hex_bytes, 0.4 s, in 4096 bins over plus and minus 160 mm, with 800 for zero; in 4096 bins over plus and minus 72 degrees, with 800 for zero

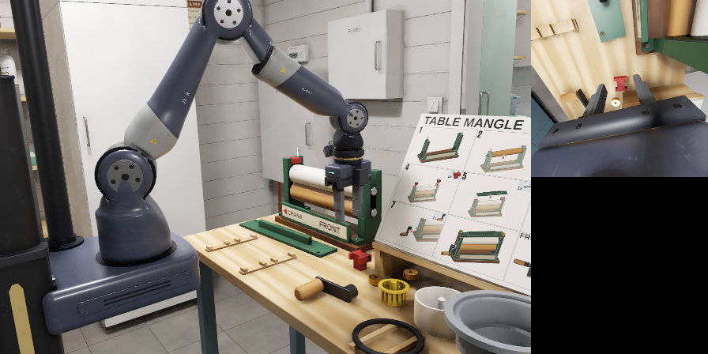R 177 307 974, -1 100 1, 77 0 64, 50. Base. Camera 430, -1 21 98, 100 5 0

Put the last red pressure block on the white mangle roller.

73A7C89E07FC7F68F68C1800800800
